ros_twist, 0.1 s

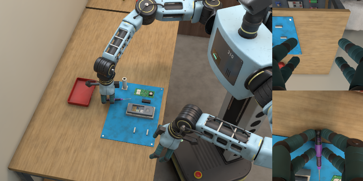R 568 -139 21, -1 0 -100, -31 -95 1, 7, tips 18 -10 130, 19 12 131, -19 14 129, -19 -10 128. L 475 231 173, 31 -17 -94, 48 88 0, 65, tips 19 41 131, 19 -41 131, -19 -41 131, -19 41 131. Base. Camera 708 680 1135, -19 -59 -79, -95 31 0

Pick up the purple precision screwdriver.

right_twist: {linear: {x: -0.002, y: -0.001, z: 0.081}, angular: {x: 0.00, y: 0.00, z: 0.00}}
right_gripper: {position: 0.000}
right_thumb: {thumb_x: 0.000, thumb_y: 0.000, thumb_z: 0.000}
right_index: {index_x: 0.000, index_y: 0.000, index_z: 0.000}
right_middle: {middle_x: 0.000, middle_y: 0.000, middle_z: 0.000}
right_ring: {ring_x: 0.000, ring_y: 0.000, ring_z: 0.000}
left_twist: {linear: {x: 0.000, y: 0.000, z: 0.000}, angular: {x: 0.00, y: 0.00, z: 0.00}}
left_gripper: {position: 0.066}
left_thumb: {thumb_x: 0.000, thumb_y: 0.000, thumb_z: 0.000}
left_index: {index_x: 0.000, index_y: 0.000, index_z: 0.000}
left_middle: {middle_x: 0.000, middle_y: 0.000, middle_z: 0.000}
left_ring: {ring_x: 0.000, ring_y: 0.000, ring_z: 0.000}
cmd_vel: {linear: {x: 0.000, y: 0.000}, angular: {z: 0.00}}
